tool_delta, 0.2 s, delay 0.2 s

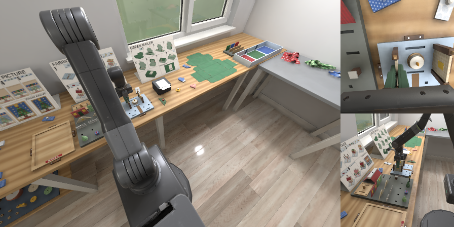R -309 640 599, 0 100 0, 84 0 55, 4. Base. Camera 706, 0 80 60, 100 0 0

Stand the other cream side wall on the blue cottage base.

R500500499500500500511 B500500500
